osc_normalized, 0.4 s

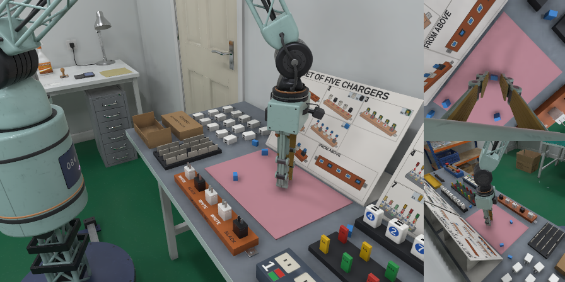R 803 -161 33, 0 0 -100, -53 -85 0, 36. Base. Camera 573 -895 536, 3 89 -45, 100 -6 -5

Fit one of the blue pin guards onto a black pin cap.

[0.000, 0.000, -0.003, 0.000, 0.000, 0.000, 1.00, 0.000, 0.000, 0.000]
